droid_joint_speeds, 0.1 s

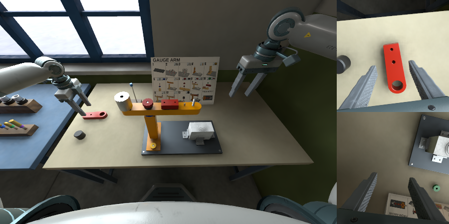R joints 105 58 -90 113 -78 98 -129, 531 -331 221, 0 0 -100, -9 100 0, 67. L joints 90 68 -94 98 89 -86 -56, 569 487 70, 0 0 -100, 100 8 0, 67. Torso joints 653. Base. Head 0 50. Camera 132 0 565, 64 0 -77, 0 -100 0

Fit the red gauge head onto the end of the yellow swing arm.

[0.00, 0.00, 0.00, 0.00, 0.00, 0.00, 0.00, 0.48, -0.23, 0.00, -0.11, 0.00, -0.16, 0.38, -0.06, 0.47, 0.000, 0.000, 0.000, 0.00, 0.00, 0.00]
